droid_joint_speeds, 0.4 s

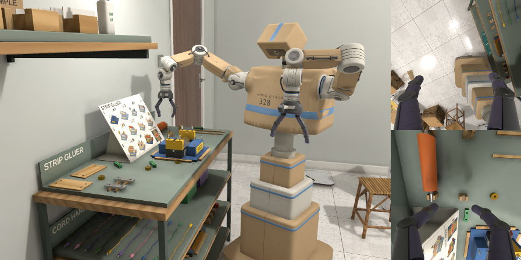R joints -2 121 -17 87 -69 32 -25, 254 -635 952, 0 1 -100, -42 91 1, 66, tips 0 -43 146, 0 39 147. L joints 125 27 -106 101 -84 29 -108, 391 219 995, 0 0 -100, 0 -100 0, 126, tips 0 75 146, 0 -74 147. Torso joints 443. Base. Camera 1624 826 1354, -72 -65 -24, -67 75 -1

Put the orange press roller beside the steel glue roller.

[-0.60, -0.05, -0.24, -1.03, 0.27, 0.57, -0.68, 0.51, 0.000, 0.000, -0.003, 0.000, 0.011, 0.001, 0.00, 0.00, 0.00, 0.00, 0.00, 0.00, 0.00, 0.00, 0.000, 0.000, 0.000, 0.000, 0.000, 0.000, 0.000, 0.000, 0.000, 0.000]
